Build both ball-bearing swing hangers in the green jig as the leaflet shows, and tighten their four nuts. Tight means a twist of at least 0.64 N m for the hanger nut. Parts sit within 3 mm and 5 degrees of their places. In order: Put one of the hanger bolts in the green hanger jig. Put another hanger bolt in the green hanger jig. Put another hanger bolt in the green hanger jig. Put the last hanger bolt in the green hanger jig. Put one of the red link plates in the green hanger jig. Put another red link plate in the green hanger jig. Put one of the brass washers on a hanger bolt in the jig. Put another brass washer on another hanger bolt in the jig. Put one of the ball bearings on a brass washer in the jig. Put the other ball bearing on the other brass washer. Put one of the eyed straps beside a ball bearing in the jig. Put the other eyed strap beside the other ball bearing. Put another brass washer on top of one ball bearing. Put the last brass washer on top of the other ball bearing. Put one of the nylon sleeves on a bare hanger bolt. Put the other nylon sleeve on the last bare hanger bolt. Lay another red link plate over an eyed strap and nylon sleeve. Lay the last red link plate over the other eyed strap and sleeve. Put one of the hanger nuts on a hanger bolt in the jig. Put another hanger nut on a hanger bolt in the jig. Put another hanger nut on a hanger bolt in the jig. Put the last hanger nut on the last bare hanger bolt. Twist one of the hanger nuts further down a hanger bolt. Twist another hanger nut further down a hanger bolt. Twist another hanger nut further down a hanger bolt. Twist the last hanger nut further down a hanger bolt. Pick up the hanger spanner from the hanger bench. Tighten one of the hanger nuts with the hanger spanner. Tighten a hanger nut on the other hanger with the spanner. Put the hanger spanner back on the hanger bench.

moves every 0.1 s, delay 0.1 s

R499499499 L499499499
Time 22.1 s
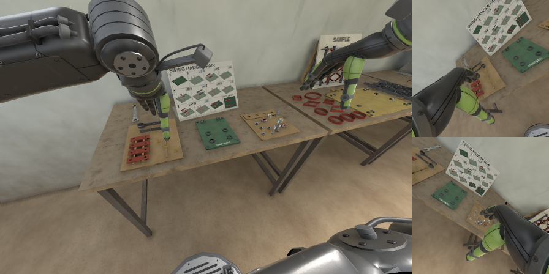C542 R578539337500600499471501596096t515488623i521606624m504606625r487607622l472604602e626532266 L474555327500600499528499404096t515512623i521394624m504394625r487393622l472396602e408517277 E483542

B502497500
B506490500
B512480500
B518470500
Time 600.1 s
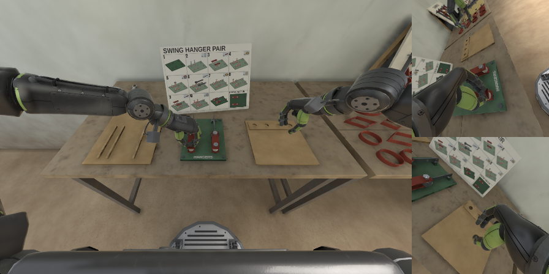C550 R572586334501600499474501597024t515527624i524566625m506566625r490540566l479539559e632541256 L487603329503600500401503483010t515466624i523442625m506439625r490458557l478459552e396533295 E500550

L498499500500540499500t498495498
L498499500500544499500t498494498m500505498r500499499l501500500
L499498501500545500500t498493498i500502499l500500499e528517522
L499498501501545500500m500506498
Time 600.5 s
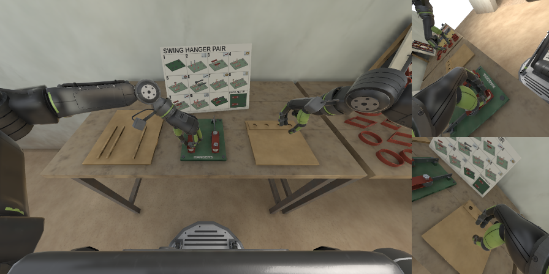C550 R572586334501600499474501597024t515527624i524566625m506566625r490540566l479539559e631541256 L486603329503600498410504544010t515466624i523442625m506439625r490457557l478459552e402545302 E500550

L500499500500545500500e539505522
L500499500500545500500r500500499
L499499501501545501500t498493498e542500517
L499499501501544501500e544493515
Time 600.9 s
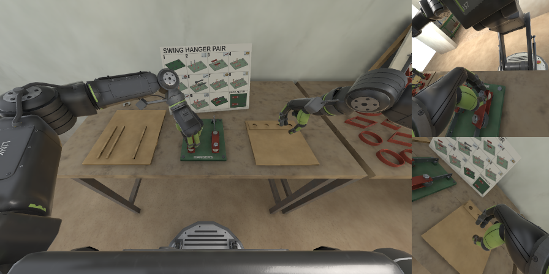C550 R572586334501600499474501597024t515527624i524566625m506566625r490540566l479539559e631541256 L486602329502600496458505591009t515466624i523443624m506439626r490457556l478459551e419547311 E500550

L500499500501544501500
L500499500501545501500e540496509
L500499500501542501500
L500498500501526501500
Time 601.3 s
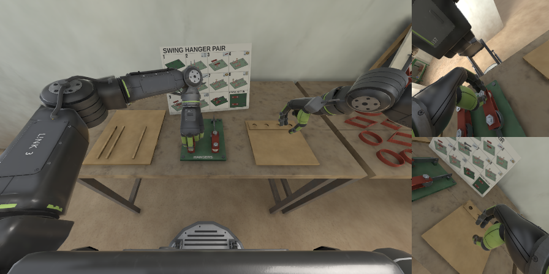C550 R572586334501600499474501597024t515527624i524566625m506566625r490540566l479539559e631541256 L486602329500600495515505599009t515466624i523443624m506439626r490457556l478459551e435546314 E500550

L499498500501509501500
Lt497495498i500501500
Lt497496499i500500501m500505498l501500500
L499499499
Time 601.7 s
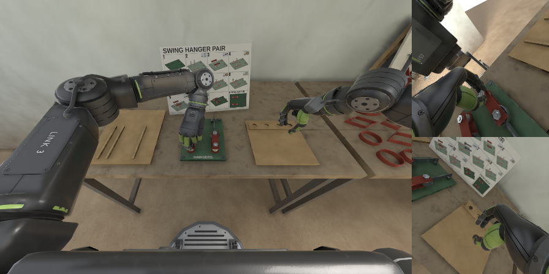C550 R572586334501600499474501597024t515527624i524566625m506566625r490540566l479539559e631541256 L486602330499600496530504595010t514466624i524443625m506439626r490457556l478459551e436545314 E500550

Lt498496499r500500501
Lt499498499m500503499
Lt500499500m499500500r500500499l499500500
Lt500502500i500498500m500498500r500500499
Lt500504500i500495500m500496500
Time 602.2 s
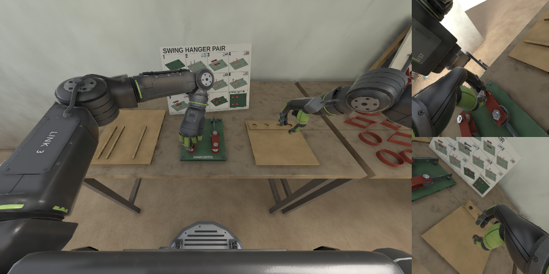C550 R572586334501600499474501597024t515527624i524566625m506566625r490540566l479539559e631541256 L486602330499600496530504595012t514467624i524442625m505438626r490458556l477459551e436545315 E500550

Lt500505500m500496500
Lt500503500l501500500
Li500497500m500498500r500502503l501501503
Lt501501500i500497500m501499499r500502506l501500503
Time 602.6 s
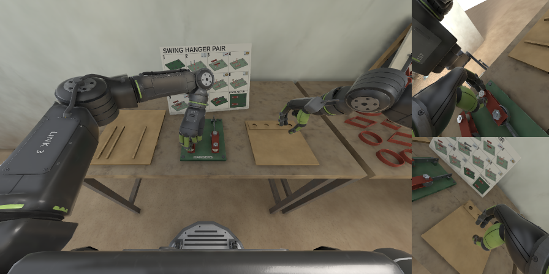C550 R572586334501600499474501597024t515527624i524566625m506566625r490540566l479539559e631541256 L486602330499600496530504595020t514471624i524438625m505434626r490458556l477459551e436545315 E500550

Lm501500499r500500505l501501504
Li500498500r500500503
L499498499500489500500r500500502l501502504e494499499
L498497498500470500500r500500502l501501504
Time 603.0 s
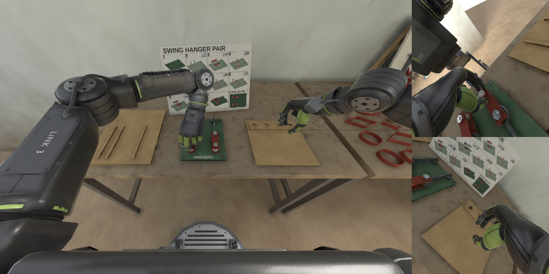C550 R572586334501600499474501597024t515527624i524566625m506566625r490540566l479539559e631541256 L486602330499600496523504597022t515472624i524435625m506434625r490459562l478460556e435545314 E500550

L497497498500457500500r500500502l501501503e466500493
L497498498500452499500r500500502l500500502
L498499498500452499500r500500502e457500487
L499499497500452499500
